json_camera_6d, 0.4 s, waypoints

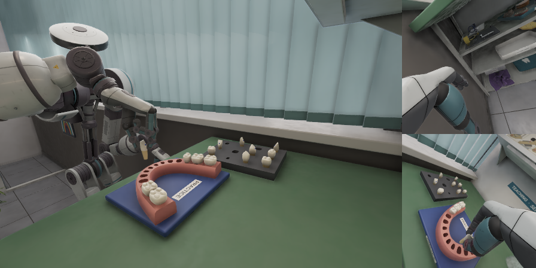R -168 29 549, 9 98 15, 99 -8 -9, 3, tips 21 42 153, 24 75 155, 9 55 79. L -222 251 1161, 4 95 30, -94 -7 33, 119, tips 21 14 152, 30 -130 154, 6 -130 154. Base. Camera 1423, -4 -95 -30
{"right": {"position": [-0.168, 0.029, 0.549], "rotation": [0.080, -0.160, 0.984, 0.993, -0.077, -0.094], "gripper": 0.003, "thumb": [0.021, 0.042, 0.153], "index": [0.024, 0.075, 0.155], "middle": [0.009, 0.055, 0.079]}, "left": {"position": [-0.222, 0.251, 1.161], "rotation": [-0.338, 0.295, -0.894, -0.940, -0.066, 0.334], "gripper": 0.119, "thumb": [0.021, 0.014, 0.152], "index": [0.030, -0.130, 0.154], "middle": [0.006, -0.130, 0.154]}, "base": [0.000, 0.000, 0.000]}

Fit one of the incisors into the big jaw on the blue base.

{"right": {"position": [-0.170, 0.061, 0.560], "rotation": [0.061, -0.157, 0.986, 0.995, -0.071, -0.073], "gripper": 0.000, "thumb": [0.023, 0.056, 0.149], "index": [0.026, 0.059, 0.150], "middle": [0.009, 0.055, 0.079]}, "left": {"position": [-0.222, 0.251, 1.161], "rotation": [-0.338, 0.295, -0.894, -0.940, -0.065, 0.334], "gripper": 0.119, "thumb": [0.021, 0.013, 0.152], "index": [0.030, -0.130, 0.154], "middle": [0.006, -0.130, 0.154]}, "base": [0.000, 0.000, 0.000]}
